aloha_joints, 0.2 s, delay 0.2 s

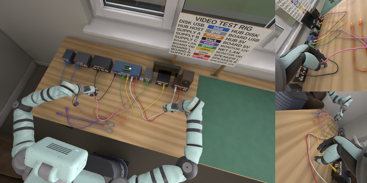R joints 99 84 -78 67 -73 100 60, 597 -383 863, 6 0 -100, -1 100 0, 20, tips 13 23 104, 20 56 105, 6 56 106. L joints 86 61 -46 110 100 -85 45, 579 101 863, 1 1 -100, -69 72 0, 5, tips 12 -30 105, 20 -47 105, 4 -48 105. Torso joints 90. Base. Camera 307 -272 1792, 36 11 -93, 26 -97 -1
[1.500, 1.059, -0.801, 1.917, 1.747, -1.478, 0.779, 0.06, 0.012, -0.030, 0.105, 0.020, -0.047, 0.105, 0.004, -0.048, 0.105, 1.728, 1.472, -1.359, 1.176, -1.268, 1.744, 1.053, 0.25, 0.013, 0.023, 0.104, 0.020, 0.056, 0.105, 0.006, 0.056, 0.106, 0.090, 0.000, 0.000, 0.000]

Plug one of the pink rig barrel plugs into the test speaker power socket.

[1.502, 1.057, -0.802, 1.917, 1.747, -1.480, 0.781, 0.00, 0.014, -0.050, 0.097, 0.018, -0.038, 0.101, 0.004, -0.038, 0.100, 1.727, 1.472, -1.359, 1.174, -1.267, 1.745, 1.050, 0.25, 0.013, 0.023, 0.104, 0.020, 0.056, 0.105, 0.006, 0.056, 0.105, 0.090, 0.034, -0.110, -0.003]
